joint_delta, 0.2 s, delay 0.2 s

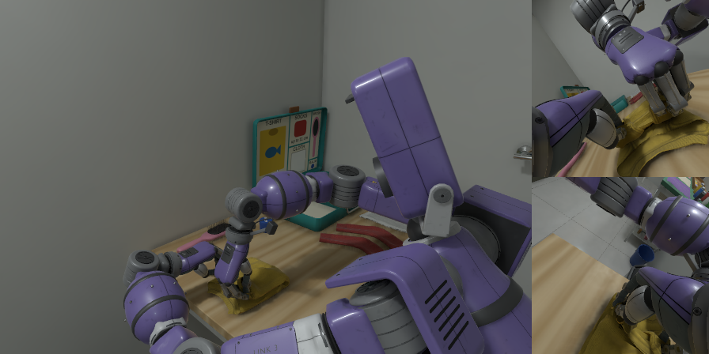R joints 136 -8 -91 71 102 -78 -11, 466 176 49, 0 -40 -91, 1 91 -40, 0, tips 15 48 121, 23 56 126, 4 56 126, -13 50 122. L joints 91 43 -36 69 128 -86 -75, 573 174 49, 0 -60 -80, 0 80 -60, 0, tips 17 -47 120, 16 -60 125, 4 -55 124, -13 -53 122. Torso joints 246. Base. Camera -86 592 581, 71 -63 -33, -67 -74 -2

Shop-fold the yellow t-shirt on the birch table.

R487548517559489541511511t501484504i497504500m500504499r500511500 L532507474532451504542516t498518504i505498500m500492501r500490500 B500500500
